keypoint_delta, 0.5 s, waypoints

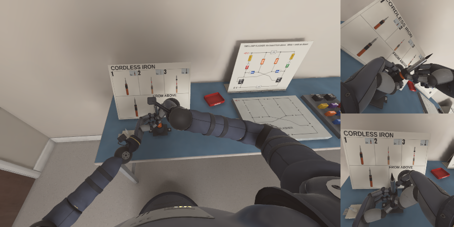R -53 492 369, -52 84 15, 28 0 96, 9, tips 16 28 124, 21 61 126, 6 44 68, -10 40 60, -21 40 54. L -60 530 370, 92 0 40, 40 0 -92, 18, tips 16 -31 124, 21 -63 126, 4 -64 125, -12 -64 122, -28 -60 109. Base. Head -8 53. Camera 641, 0 80 61, 100 0 0

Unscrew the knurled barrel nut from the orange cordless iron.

R500499519502500473486500456t503526491i498475489m500500496r500501497l500501497 L498501498494500514506500487t502470488i499519493m500510496r501508497l500500500 B500500500 E500500
